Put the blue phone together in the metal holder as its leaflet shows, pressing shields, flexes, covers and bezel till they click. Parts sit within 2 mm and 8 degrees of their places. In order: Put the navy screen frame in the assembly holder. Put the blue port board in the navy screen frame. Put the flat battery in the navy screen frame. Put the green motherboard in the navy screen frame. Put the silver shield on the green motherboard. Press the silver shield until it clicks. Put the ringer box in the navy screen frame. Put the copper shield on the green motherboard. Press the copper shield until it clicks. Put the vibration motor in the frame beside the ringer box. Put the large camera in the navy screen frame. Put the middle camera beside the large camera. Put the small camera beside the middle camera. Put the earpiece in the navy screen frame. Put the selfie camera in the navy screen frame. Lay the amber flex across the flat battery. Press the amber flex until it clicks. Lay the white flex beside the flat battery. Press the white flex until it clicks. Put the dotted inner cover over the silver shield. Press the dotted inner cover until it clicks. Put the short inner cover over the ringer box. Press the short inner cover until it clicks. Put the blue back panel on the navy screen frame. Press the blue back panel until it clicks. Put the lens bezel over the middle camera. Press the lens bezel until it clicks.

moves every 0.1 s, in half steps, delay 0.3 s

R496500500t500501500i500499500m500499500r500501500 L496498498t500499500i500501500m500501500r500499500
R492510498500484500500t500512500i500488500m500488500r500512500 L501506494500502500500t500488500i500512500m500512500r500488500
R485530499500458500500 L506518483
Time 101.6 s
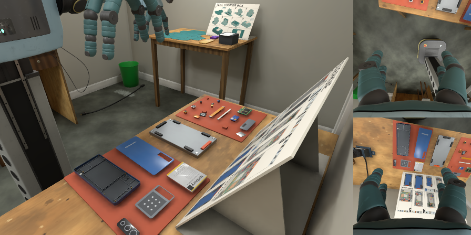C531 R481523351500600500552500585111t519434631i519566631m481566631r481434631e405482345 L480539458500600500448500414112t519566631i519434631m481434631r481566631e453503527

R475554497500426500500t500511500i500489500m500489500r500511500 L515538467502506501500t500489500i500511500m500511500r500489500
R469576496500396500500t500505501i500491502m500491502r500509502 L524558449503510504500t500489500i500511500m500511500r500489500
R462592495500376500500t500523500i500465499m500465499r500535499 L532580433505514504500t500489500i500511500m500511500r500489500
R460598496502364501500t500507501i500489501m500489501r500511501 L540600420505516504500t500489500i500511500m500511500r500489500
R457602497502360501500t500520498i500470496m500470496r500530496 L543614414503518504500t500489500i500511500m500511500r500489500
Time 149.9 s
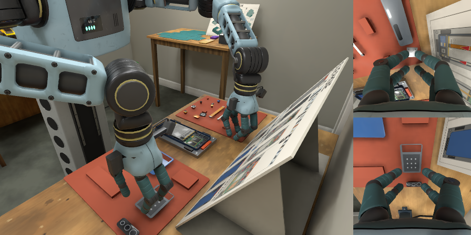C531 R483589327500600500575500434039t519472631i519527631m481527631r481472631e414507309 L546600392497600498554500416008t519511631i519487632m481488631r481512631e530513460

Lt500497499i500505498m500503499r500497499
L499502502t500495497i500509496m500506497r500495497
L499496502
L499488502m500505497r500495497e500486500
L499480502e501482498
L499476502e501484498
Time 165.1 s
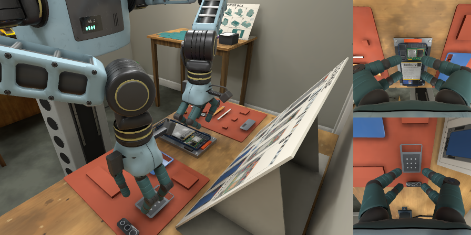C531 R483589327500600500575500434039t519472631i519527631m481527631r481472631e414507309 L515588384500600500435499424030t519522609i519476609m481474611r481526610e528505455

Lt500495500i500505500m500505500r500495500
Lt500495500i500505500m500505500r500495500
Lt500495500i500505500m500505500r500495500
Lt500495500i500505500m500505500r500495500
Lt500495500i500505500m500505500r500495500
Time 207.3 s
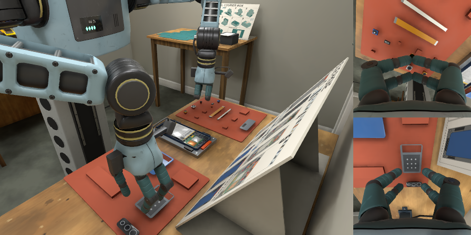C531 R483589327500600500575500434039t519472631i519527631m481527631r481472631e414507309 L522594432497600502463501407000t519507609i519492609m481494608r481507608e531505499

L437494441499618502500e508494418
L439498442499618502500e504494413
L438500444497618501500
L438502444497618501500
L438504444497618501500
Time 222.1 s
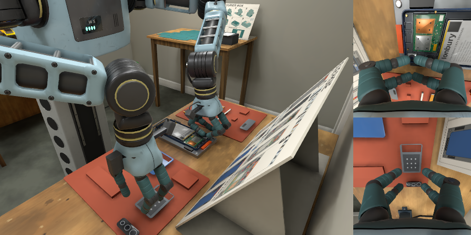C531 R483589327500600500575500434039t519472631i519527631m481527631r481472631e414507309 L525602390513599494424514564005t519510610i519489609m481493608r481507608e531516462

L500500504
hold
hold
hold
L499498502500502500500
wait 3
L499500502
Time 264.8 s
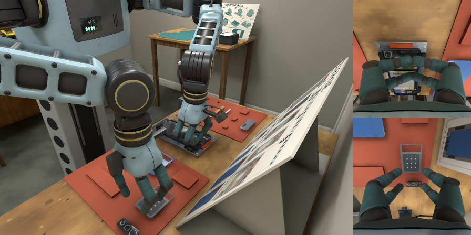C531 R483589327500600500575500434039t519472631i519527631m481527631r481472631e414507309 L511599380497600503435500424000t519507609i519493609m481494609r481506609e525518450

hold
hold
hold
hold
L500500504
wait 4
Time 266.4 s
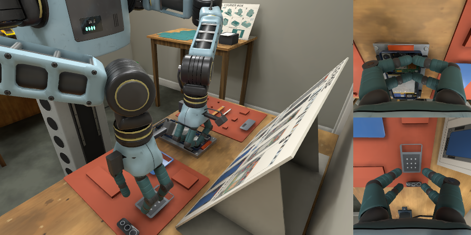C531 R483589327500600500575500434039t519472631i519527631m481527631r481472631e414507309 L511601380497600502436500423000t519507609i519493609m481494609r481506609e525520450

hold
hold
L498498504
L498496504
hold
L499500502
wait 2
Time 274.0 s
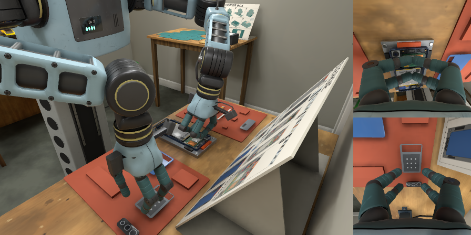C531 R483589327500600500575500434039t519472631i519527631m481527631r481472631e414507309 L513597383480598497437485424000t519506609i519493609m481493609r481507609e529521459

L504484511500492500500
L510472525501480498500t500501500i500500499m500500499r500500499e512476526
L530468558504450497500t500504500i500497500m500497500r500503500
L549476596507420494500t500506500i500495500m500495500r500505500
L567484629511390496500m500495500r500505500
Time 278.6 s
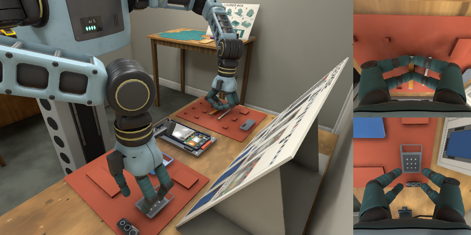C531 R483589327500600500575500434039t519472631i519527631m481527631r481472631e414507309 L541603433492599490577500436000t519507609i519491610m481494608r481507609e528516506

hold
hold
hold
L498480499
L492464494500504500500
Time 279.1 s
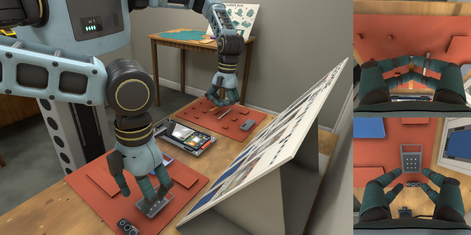C531 R483589327500600500575500434039t519472631i519527631m481527631r481472631e414507309 L541600433492599490577500436000t519507609i519491610m481494608r481507609e528515507

L473456467501532498500
L451462439503564499500
L432472415504592497500e528492407
L421480401502608496500e527494391
L415488394502614496500e522492378
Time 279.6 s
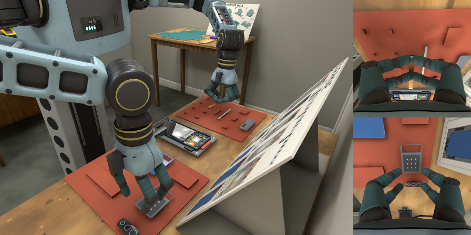C531 R483589327500600500575500434039t519472631i519527631m481527631r481472631e414507309 L539596431492599491572500430000t519507609i519491610m481494608r481507609e528513507

L414492393500616496500
L412500392500616496500t500498499i500506495
L411504394498616495500
L415512395497614496500
L419518404497608496500
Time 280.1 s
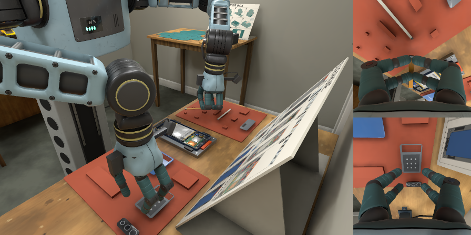C531 R483589327500600500575500434039t519472631i519527631m481527631r481472631e414507309 L524593411491600500507501400000t519507609i519491610m481494608r481507609e533512486

L440530430496580498500
L462538458496548498500
L482532482
hold
L497508501
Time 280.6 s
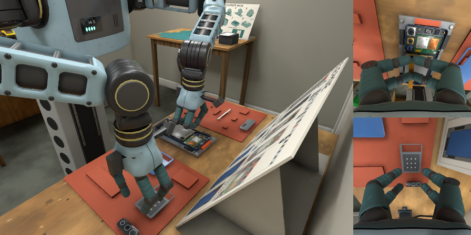C531 R483589326500600500575500434039t519472631i519527631m481527631r481472631e414507309 L508597392495600505439501421000t519507609i519491610m481494608r481507609e530516459

hold
hold
hold
hold
hold
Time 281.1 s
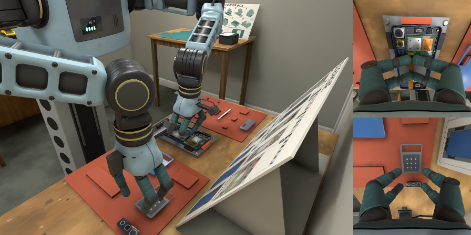C531 R483589327500600500575500434039t519472631i519527631m481527631r481472631e414507309 L508600391495600504437500423000t519507609i519491610m481494608r481507609e529518458

L501498503
L500498504
hold
hold
L501500503
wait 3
L498504504
L498508504
L498510504
L499510502
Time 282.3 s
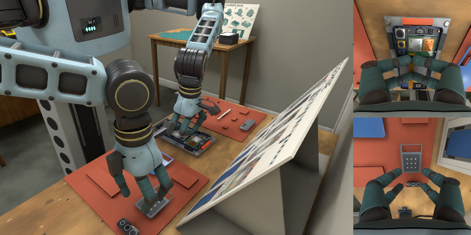C531 R483589327500600500575500434039t519472631i519527631m481527631r481472631e414507309 L508600391495600504437500423000t519507609i519491610m481494608r481507609e529518458

hold
hold
hold
hold
Lt500498500i500504497m500502499r500498499
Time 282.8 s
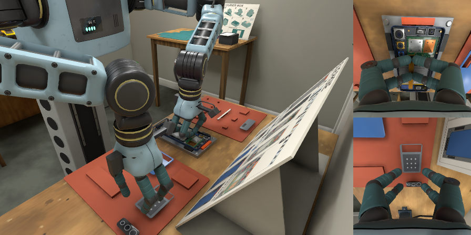C531 R483589327500600500575500434039t519472631i519527631m481527631r481472631e414507309 L508601391495600504437500423000t519507609i519491610m481494608r481507609e529518458

Lt500499500i500501499m500501500r500499500
Lt500501500i500499500m500499500r500501500
Lt500503499i500496500m500497500r500503500
hold
Li500499500m500497500r500503500
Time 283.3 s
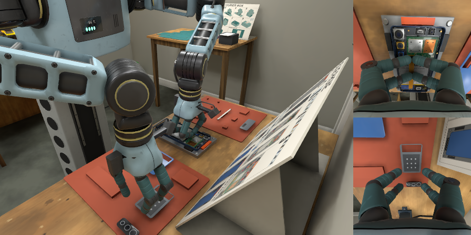C531 R483589327500600500575500434039t519472631i519527631m481527631r481472631e414507309 L508602391496600504437500423000t519508610i519491609m481494609r481507609e529519458

hold
L499494502
L499490502m500499500
L499490502
hold
hold
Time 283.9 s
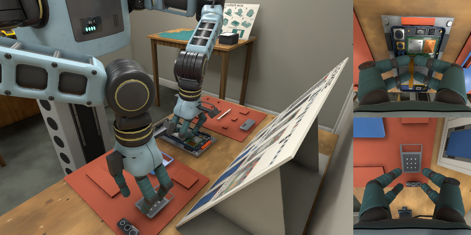C531 R483589327500600500575500434039t519472631i519527631m481527631r481472631e414507309 L508601391496600504437500423005t519510609i519489609m481490609r481511609e529518458

hold
hold
L491496505502474501500t500495500i500505500m500505500r500495500
L481494507501448503500
L473492510502424505500t500495500i500505500m500505500r500495500
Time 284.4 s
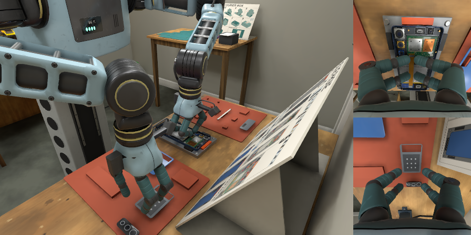C531 R483589327500600500575500434039t519472631i519527631m481527631r481472631e414507309 L508600391495600504437500423005t519510609i519489609m481489609r481511609e529518458

L469494510503410508500t500499499i500502499m500501499r500498499
L466496511502404510500t500498498i500503498m500503498r500497498
L465498512502400510500e505508522
L465498512499400511500i500503498r500497498e506506525
L466500511498406508500t500498499
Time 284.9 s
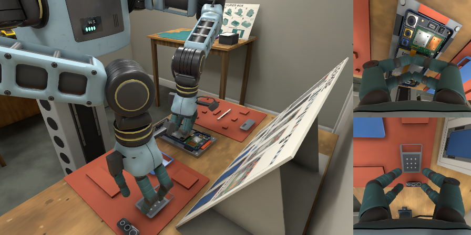C531 R483589327500600500575500434039t519472631i519527631m481527631r481472631e414507309 L504599392491600503472500404000t519506609i519493610m481493609r481507610e529519460

L476504509499430506500
L486510507
L493514506
L498516504
L499516502
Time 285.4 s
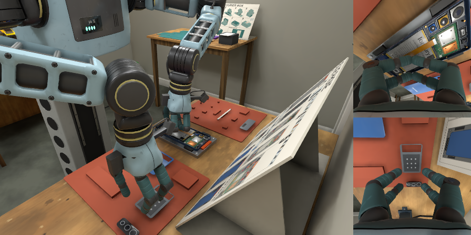C531 R483589327500600500575500434039t519472631i519527631m481527631r481472631e414507309 L498600394486599495531500405000t519506609i519493609m481494609r481506609e530520464

L499518502t500497498i500504497m500504497r500496497
Lt500495497i500509495m500508494r500491494
Lt500493495i500512492m500511491r500488490
Lr500489491
Lt500494497i500511494
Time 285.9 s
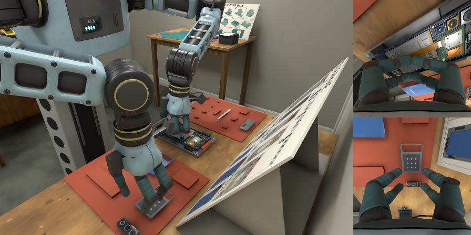C531 R483589327500600500575500434039t519472631i519527631m481527631r481472631e414507309 L497602394486599495536500407000t519505607i519494607m481494609r481506609e530521464

hold
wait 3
L500492504i500510495m500510492r500490492
L504474506498500504500t500497499i500507497m500507495r500494494
L524456520498494504500t500502501i500500501m500500498r500500498
L550444539499486502500t500505501i500495501m500495500r500505500
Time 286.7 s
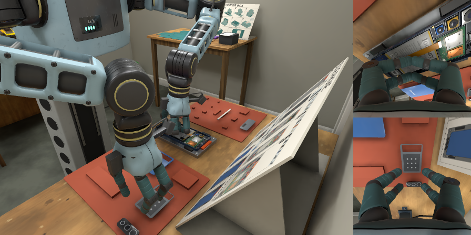C531 R483589327500600500575500434039t519472631i519527631m481527631r481472631e414507309 L497602394487599495536500407000t519505606i519494606m481495608r481505608e530521464

L583452564500476500500t500505501i500495501m500495501r500505501
L610464581501468498500
L628480594501462498500
L634490599501460498500
L638500601501458498500e491486604
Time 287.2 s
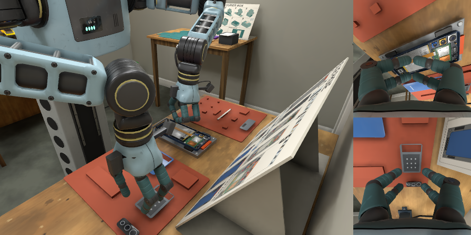C531 R483589327500600500575500434039t519472631i519527631m481527631r481472631e414507309 L506594400487599493543500410003t519510609i519491609m481491608r481509609e532517472

L636506600503458499500e486490591
L628510594503462499500e485492575
L615514585503466499500
L583524564501476498500
L552532540501484498500
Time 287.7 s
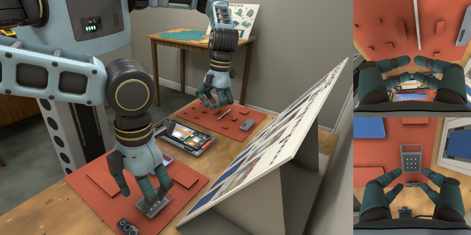C531 R483589327500600500575500434039t519472631i519527631m481527631r481472631e414507309 L533593418489599490566500425005t519511609i519489609m481490609r481511609e532514494

L525528521
hold
hold
hold
L499500502501500498500
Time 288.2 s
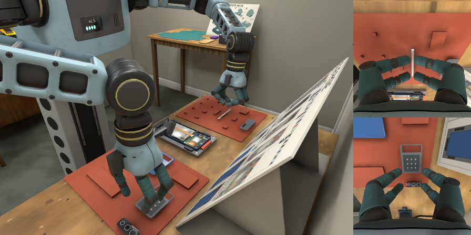C531 R483589327500600500575500434039t519472631i519527631m481527631r481472631e414507309 L547598428490599490576500435005t519511609i519489609m481490609r481511609e530515502

hold
hold
L496508498
L496520498501498498500
L496528498
L498530499
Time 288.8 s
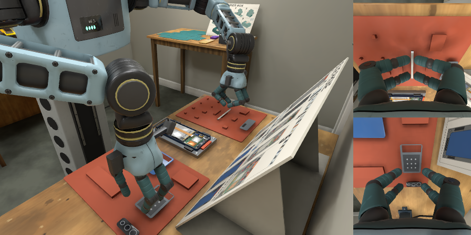C531 R483589327500600500575500434039t519472631i519527631m481527631r481472631e414507309 L547599429491599490576500435005t519511609i519489609m481490609r481511609e530515502

L497524501
hold
hold
hold
hold
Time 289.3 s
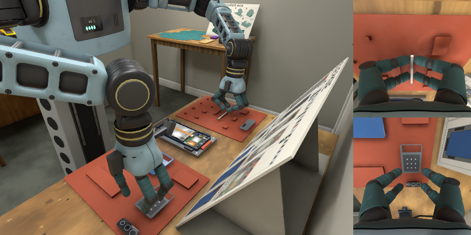C531 R483589327500600500575500434039t519472631i519527631m481527631r481472631e414507309 L547603428492599490577500436005t519511609i519489609m481490609r481511609e530517500

hold
hold
hold
L498498499
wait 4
L499498502
L499498502500502500500
L499500502
hold
hold
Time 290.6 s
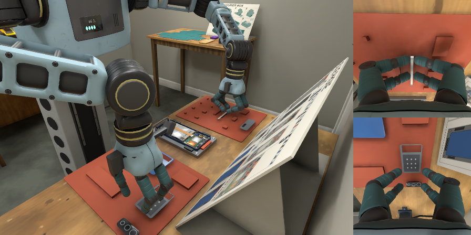C531 R483589327500600500575500434039t519472631i519527631m481527631r481472631e414507309 L547604428492599490577500436005t519511609i519489609m481490609r481511609e530518500

hold
Lt500495500i500505500m500505500r500495500
hold
Lt500495500i500505500m500505500r500495500
Lt500499499i500501499m500501499r500499499
Lt500498498i500504497m500504497r500496497
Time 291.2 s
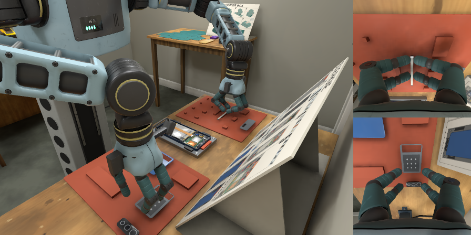C531 R483589327500600500575500434039t519472631i519527631m481527631r481472631e414507309 L547604428492599490576500435000t519507609i519492609m481492609r481508609e530518500

Lt500496497i500507495m500506495r500493495
hold
Lm500506496
hold
L497492501
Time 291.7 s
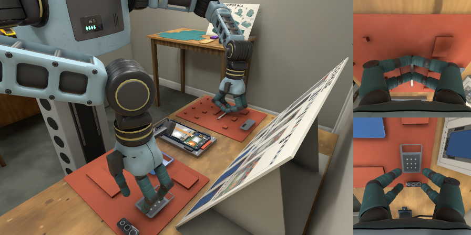C531 R483589327500600500575500434039t519472631i519527631m481527631r481472631e414507309 L547604428492599490576500435000t519506608i519494609m481494608r481506609e530518500

L497484501
L497478501
L497476501
hold
hold
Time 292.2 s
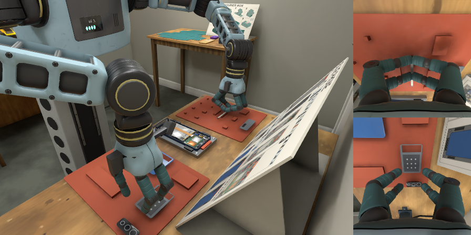C531 R483589327500600500575500434039t519472631i519527631m481527631r481472631e414507309 L546603428492599490576500435000t519506609i519494609m481494608r481506609e530517500

hold
hold
L498480499
L490462493500504500500
L466456468501530498500
L435462441503562499500
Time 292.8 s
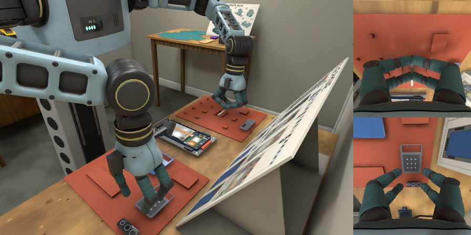C531 R483589327500600500575500434039t519472631i519527631m481527631r481472631e414507309 L546600428492599491576500435000t519506609i519494609m481494608r481506609e530516501

L409472412503592499500e520490416
L392480396503608499500e519492390
L385486388501616498500
L380492385499618497500
L378500384499620497500
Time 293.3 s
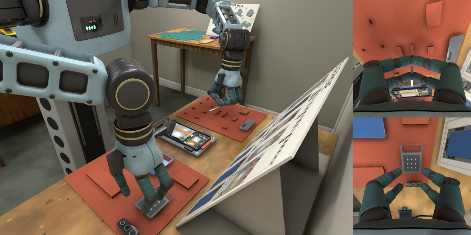C531 R483589327500600500575500434039t519472631i519527631m481527631r481472631e414507309 L537593419490599495551500414000t519506609i519494609m481494608r481506609e533514491

L378506384498618499500
L383512392498614499500
L394516401498604499500
L422528427496578498500
L452538457496546498500
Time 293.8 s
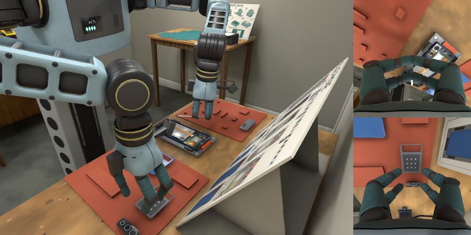C531 R483589327500600500575500434039t519472631i519527631m481527631r481472631e414507309 L516593398491600503481501402000t519506609i519494609m481494608r481506609e532515469

L477532483
L491520496497508501500
hold
hold
hold
